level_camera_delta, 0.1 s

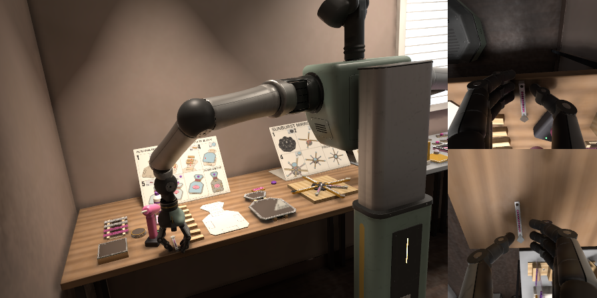R 694 546 1453, 0 100 0, -37 0 93, 25, tips 0 -22 145, 23 20 147, 0 20 146, -23 20 147. L -227 587 993, 1 100 1, -98 1 -18, 25, tips 0 21 145, 23 -20 147, 0 -21 147, -23 -20 147. Base. Camera 605, -2 25 97, 99 10 0

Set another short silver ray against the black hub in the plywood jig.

R500500500500500500499t500500500i500500500m500500500r500500500 L500494500500500500501t500501500i500500500m500500500r500500500
